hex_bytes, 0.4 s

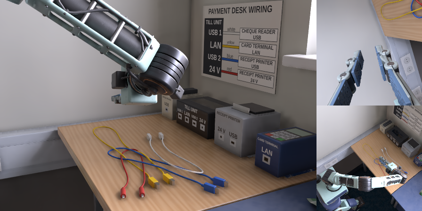R -98 164 814, -38 30 87, 0 95 -32, 27. Camera 372, 0 24 97, 100 0 0

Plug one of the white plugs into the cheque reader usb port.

A7E872A3A6B273C4A7CD1
